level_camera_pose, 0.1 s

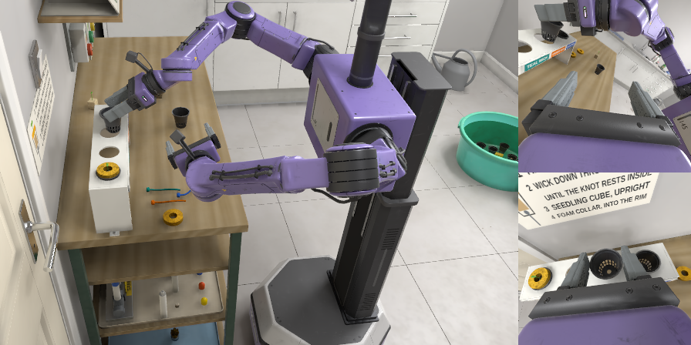R -338 736 1139, -83 53 -16, -19 0 98, 58. L -117 734 1024, -28 16 95, 87 -37 32, 94. Base. Camera 961, 5 63 78, 100 -8 0
R416684535417553484481500598058 L471683506472516595587463532094 B500500500

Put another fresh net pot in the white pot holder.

R413692534417553484481500598058
